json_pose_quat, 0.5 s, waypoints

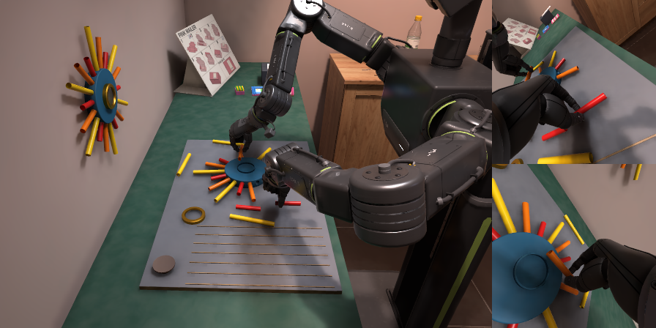R 514 -126 77, -4 -25 -97, 99 -10 -1, 0, tips 12 32 105, 14 50 105, 6 37 57, -8 35 50, -18 34 46. L 407 79 46, 0 3 -100, -8 100 3, 0, tips 12 -30 105, 13 -48 105, 5 -37 56, -8 -34 50, -18 -34 46. Base. Camera 480 808 635, 2 -84 -55, -100 -2 0
{"right": {"position": [0.514, -0.126, 0.077], "rotation": [0.081, 0.736, 0.665, -0.100], "gripper": 0.000, "thumb": [0.012, 0.032, 0.105], "index": [0.014, 0.050, 0.105], "middle": [0.006, 0.037, 0.057], "ring": [-0.008, 0.035, 0.050], "little": [-0.018, 0.034, 0.046]}, "left": {"position": [0.407, 0.079, 0.046], "rotation": [0.000, -0.040, 0.999, 0.013], "gripper": 0.000, "thumb": [0.012, -0.030, 0.105], "index": [0.013, -0.048, 0.105], "middle": [0.005, -0.037, 0.056], "ring": [-0.008, -0.034, 0.050], "little": [-0.018, -0.034, 0.046]}, "base": [0.000, 0.000, 0.000]}

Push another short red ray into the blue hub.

{"right": {"position": [0.516, -0.236, 0.107], "rotation": [0.045, 0.725, 0.685, -0.052], "thumb": [0.013, 0.038, 0.103], "index": [0.015, 0.044, 0.103], "middle": [0.005, 0.037, 0.056], "little": [-0.018, 0.034, 0.045]}, "left": {"position": [0.408, 0.044, 0.066], "rotation": [-0.025, -0.482, 0.874, 0.048], "thumb": [0.014, -0.037, 0.102], "index": [0.014, -0.041, 0.103], "ring": [-0.008, -0.034, 0.051], "little": [-0.018, -0.034, 0.045]}}
